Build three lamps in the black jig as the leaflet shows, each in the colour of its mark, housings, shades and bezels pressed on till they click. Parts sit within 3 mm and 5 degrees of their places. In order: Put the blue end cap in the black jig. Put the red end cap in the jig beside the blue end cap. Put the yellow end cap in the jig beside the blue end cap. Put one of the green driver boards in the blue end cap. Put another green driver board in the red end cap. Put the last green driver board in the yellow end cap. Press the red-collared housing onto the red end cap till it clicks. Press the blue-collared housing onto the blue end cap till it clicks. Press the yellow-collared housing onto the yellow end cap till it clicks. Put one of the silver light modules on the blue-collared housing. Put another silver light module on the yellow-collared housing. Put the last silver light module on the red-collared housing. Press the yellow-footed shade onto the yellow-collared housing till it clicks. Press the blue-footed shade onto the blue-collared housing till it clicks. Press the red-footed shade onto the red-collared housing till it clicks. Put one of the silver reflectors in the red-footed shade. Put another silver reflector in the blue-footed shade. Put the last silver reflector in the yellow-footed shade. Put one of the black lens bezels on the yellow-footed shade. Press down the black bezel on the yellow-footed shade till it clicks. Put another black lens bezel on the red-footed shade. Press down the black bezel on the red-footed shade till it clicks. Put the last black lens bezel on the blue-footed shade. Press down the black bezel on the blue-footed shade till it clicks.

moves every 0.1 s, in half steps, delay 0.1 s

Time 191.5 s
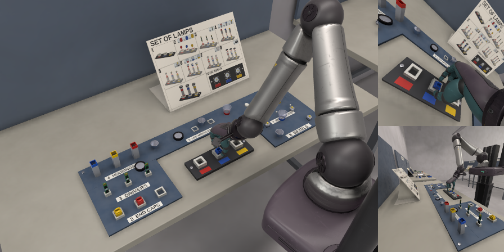C544 R521735456498600502445497583018t515523625i515570625m506543571r490540563l478540555e580606447

R500450498m500500502r500500502l501499504
R495430493m500500501r500500502l500500502
R468426472r500500502e473426432
R436436446m500501501e440438435
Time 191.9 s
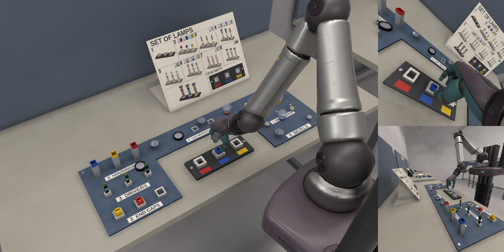C544 R521727456498600502445497583018t515523625i515570625m507543573r490541565l479539559e580600443

R405458425498500500500e411464448
R389476414e397486462
R385488411
R384496409
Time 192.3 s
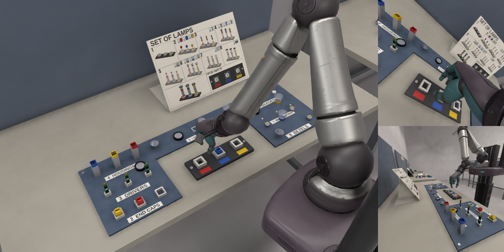C544 R506720445498600502445497584019t515523625i515570625m507544574r490541566l478539559e569593434

R386502407498502498500
R384506409
R386512409
R386514409
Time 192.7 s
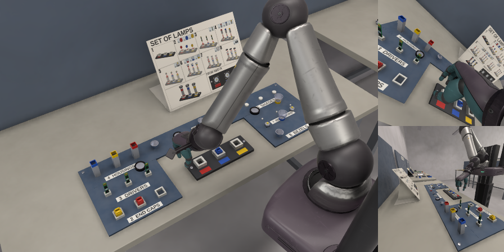C544 R490721433499600501446498584019t515523625i515570625m507544574r490541566l478539559e553596430

R386518409498502500500
R388522410
R389530414
R398536418e408570466
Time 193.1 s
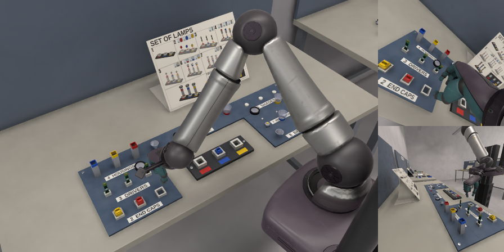C544 R469724417499600500447499585019t515523625i515570625m507544574r490541566l478539559e536603426

R418540433500500500500
R443540452
R468528474500500500500
R486516487
